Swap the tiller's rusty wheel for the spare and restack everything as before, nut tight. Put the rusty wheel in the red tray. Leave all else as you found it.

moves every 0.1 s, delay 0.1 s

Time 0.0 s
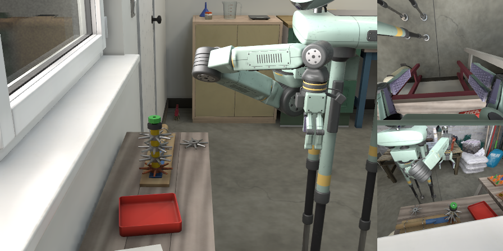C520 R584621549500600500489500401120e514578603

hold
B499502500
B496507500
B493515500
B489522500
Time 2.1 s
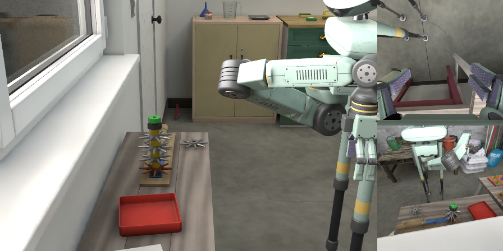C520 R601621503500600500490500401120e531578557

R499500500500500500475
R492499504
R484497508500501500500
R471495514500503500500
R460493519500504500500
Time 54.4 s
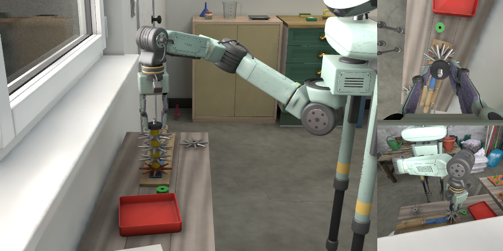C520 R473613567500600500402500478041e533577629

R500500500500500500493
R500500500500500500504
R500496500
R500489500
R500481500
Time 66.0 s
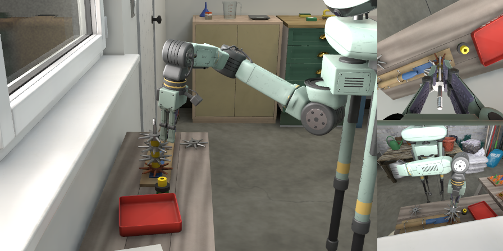C520 R484621562489599505459500409012e534583635

hold
hold
hold
hold
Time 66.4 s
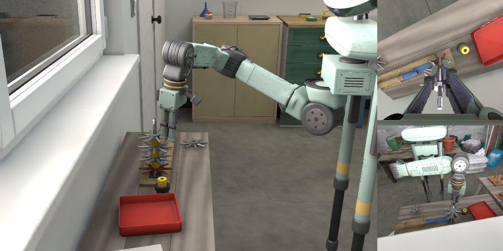C520 R484621562489599505459500409006e534583635

hold
R500495500
R500488500
R501479500
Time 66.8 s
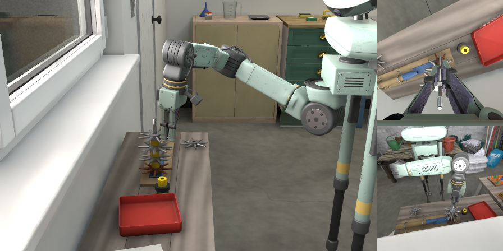C520 R484620562489599505459500409006e534583635

R500473500
R500470500
R500471500
R500476500
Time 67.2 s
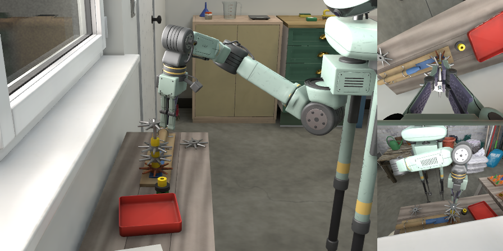C520 R484611562489599505459500409006e535578633

R501483499
R508489495500498500500
R517494490500495500500
R527502482500490500500
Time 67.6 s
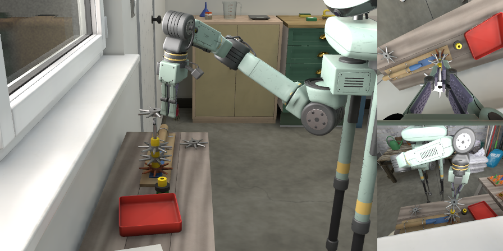C520 R486602561489599504460500408006e536574631

R534511476500486500500
R535523474500484500500
R533532474500483500500
R530540476500483499500
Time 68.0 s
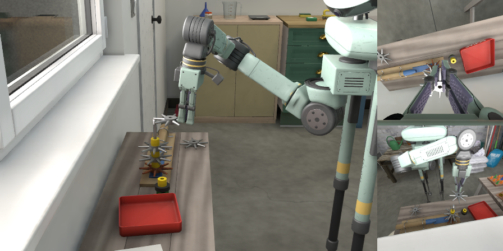C520 R499606552487599503478500402006e535575631

R526544480500485499500e491518499
R520548484500488499500e491519500
R516551487499491500500
R511552490499493500500
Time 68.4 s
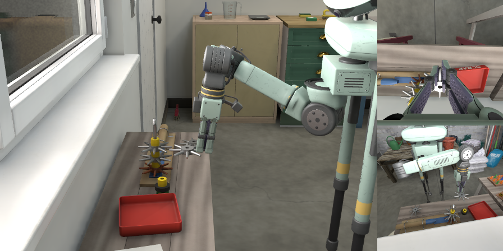C520 R510625542488599501501501400006e530583630

R507550494500495500500
R504541497
R502532499
R500520500
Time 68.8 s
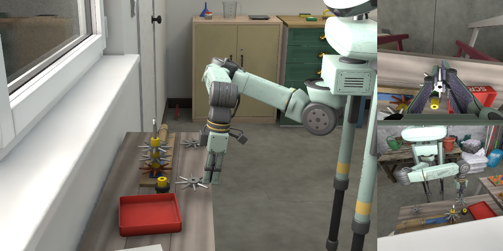C520 R514647539488599500508501400006e527593630

R500513500
R500507500
R500503500
R500501500
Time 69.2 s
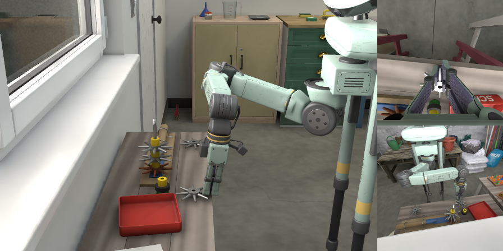C520 R514654539488599499508500400006e526596630

hold
R500500500
hold
R500500500500500500510
R500500500500500500507
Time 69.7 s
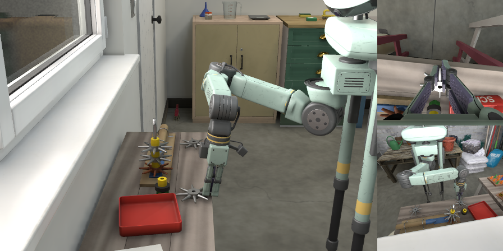C520 R514654539488599499508500400006e526596630

hold
hold
R500499500
R500494500
R499488501
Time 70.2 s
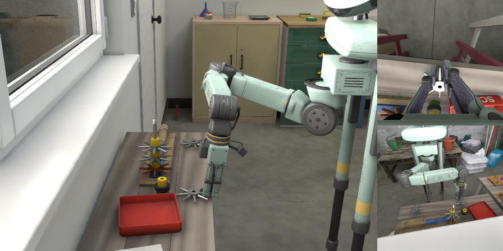C520 R514654539488599499508500400013e526596630

R495482504
R490478509500500499523
R482473515500500498500
R475469520500500497500
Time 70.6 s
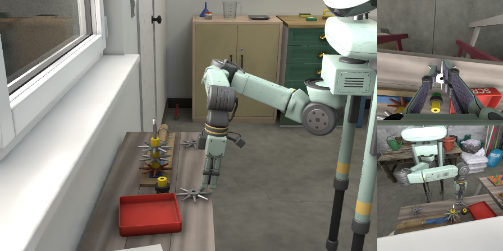C520 R512647541488599499508500400013e527593631

R471468522500500497500
R469468524500500497500
R468470524501500497500
R467472524501500497500
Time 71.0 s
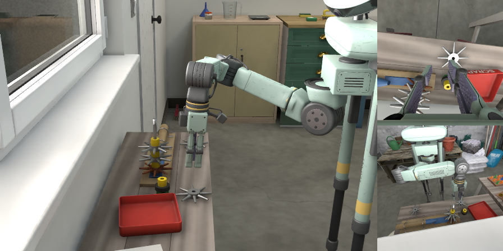C520 R500633551493600499508499400036e531590636

R465474524501500497500
R464477524501500498500
R465483521501500498500
R468491517
